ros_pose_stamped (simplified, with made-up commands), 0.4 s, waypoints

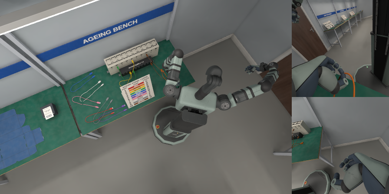R 447 -432 1146, -53 60 -60, 82 18 -54, 10, tips 14 23 91, 14 55 91, 6 37 62, -8 34 56. L 272 134 906, -45 -2 -89, -5 100 0, 0, tips 16 -30 91, 17 -41 92, 6 -38 53, -8 -36 47. Base. Camera -414 322 2523, 30 4 -95, 22 -97 2
right_pose: {position: {x: 0.4470, y: -0.4322, z: 1.1461}, orientation: {x: -0.639, y: -0.625, z: -0.024, w: 0.448}}
right_gripper: {position: 0.0101}
right_thumb: {thumb_x: 0.0144, thumb_y: 0.0231, thumb_z: 0.0907}
right_index: {index_x: 0.0145, index_y: 0.0551, index_z: 0.0915}
right_middle: {middle_x: 0.0056, middle_y: 0.0365, middle_z: 0.0621}
right_ring: {ring_x: -0.0084, ring_y: 0.0335, ring_z: 0.0556}
left_pose: {position: {x: 0.2718, y: 0.1340, z: 0.9064}, orientation: {x: 0.026, y: -0.972, z: 0.006, w: 0.233}}
left_gripper: {position: 0.0000}
left_thumb: {thumb_x: 0.0156, thumb_y: -0.0300, thumb_z: 0.0910}
left_index: {index_x: 0.0167, index_y: -0.0407, index_z: 0.0917}
left_middle: {middle_x: 0.0058, middle_y: -0.0378, middle_z: 0.0534}
left_ring: {ring_x: -0.0083, ring_y: -0.0359, ring_z: 0.0470}
base: {forward: 0.0000, left: 0.0000, turn_left: 0.000}

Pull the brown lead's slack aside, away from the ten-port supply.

right_pose: {position: {x: 0.4469, y: -0.4323, z: 1.1461}, orientation: {x: -0.639, y: -0.625, z: -0.024, w: 0.448}}
right_gripper: {position: 0.0100}
right_thumb: {thumb_x: 0.0141, thumb_y: 0.0224, thumb_z: 0.0911}
right_index: {index_x: 0.0144, index_y: 0.0554, index_z: 0.0914}
right_middle: {middle_x: 0.0056, middle_y: 0.0363, middle_z: 0.0619}
right_ring: {ring_x: -0.0084, ring_y: 0.0335, ring_z: 0.0557}
left_pose: {position: {x: 0.2940, y: 0.0876, z: 0.9350}, orientation: {x: 0.124, y: -0.964, z: 0.031, w: 0.232}}
left_gripper: {position: 0.0004}
left_thumb: {thumb_x: 0.0156, thumb_y: -0.0348, thumb_z: 0.0882}
left_index: {index_x: 0.0173, index_y: -0.0355, index_z: 0.0882}
left_middle: {middle_x: 0.0058, middle_y: -0.0373, middle_z: 0.0529}
left_ring: {ring_x: -0.0082, ring_y: -0.0352, ring_z: 0.0477}
